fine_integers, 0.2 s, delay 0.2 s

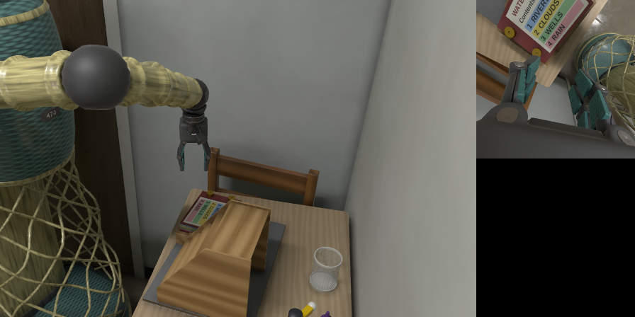R 494 248 209, 0 0 -100, -85 -53 0, 60. Camera 1123 -711 974, -37 75 -55, 88 47 5
49419,24771,20907,-27470,15217,-53,5963

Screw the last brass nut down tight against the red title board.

done
